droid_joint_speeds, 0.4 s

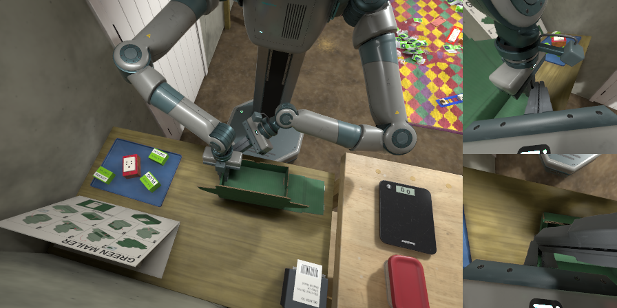R joints 87 21 -107 96 -104 70 -108, 626 -53 23, 14 2 -99, -13 99 0, 8. L joints 59 33 -82 125 -155 56 49, 572 -54 106, 53 -63 -58, -77 -64 0, 1. Torso joints 726. Base. Camera 897 99 896, -39 -16 -91, -32 95 -3

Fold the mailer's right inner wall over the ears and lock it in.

[0.00, 0.00, 0.00, 0.00, 0.00, 0.00, 0.00, 0.95, -0.08, 0.03, -0.03, -0.07, -0.04, -0.14, -0.07, 0.96, 0.000, 0.000, 0.000, 0.000]
